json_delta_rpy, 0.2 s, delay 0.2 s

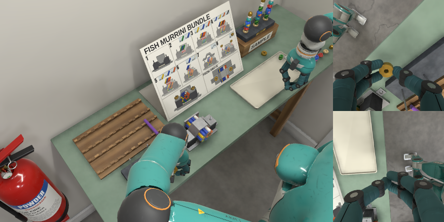R 320 -280 174, 0 0 -100, -99 14 0, 0, tips 0 -3 145, 12 5 146, -12 5 146. L 424 185 63, 4 -5 -100, 81 58 0, 14, tips 0 15 145, 12 -17 146, -12 -17 146. Base. Camera 176 468 933, 40 -41 -82, -72 -70 0

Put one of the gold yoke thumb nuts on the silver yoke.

{"left": {"position": {"x": 16.6, "y": -34.3, "z": 14.1}, "rotation": {"roll": 0.0, "pitch": 0.1, "yaw": -11.6}, "grip": 0.00}}
